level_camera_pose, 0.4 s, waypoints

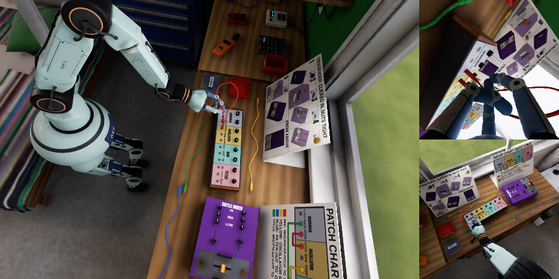R 98 763 502, 91 41 -10, 42 -91 4, 11, tips 0 27 97, 6 6 146, -5 2 144. Base. Camera 1759, 6 90 42, 100 -6 0
R524691376591541490542409504011t500500500i500500500m500500500 B500500500

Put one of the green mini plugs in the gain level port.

R524691376591541490542409504019t500501502i506501500m494504501
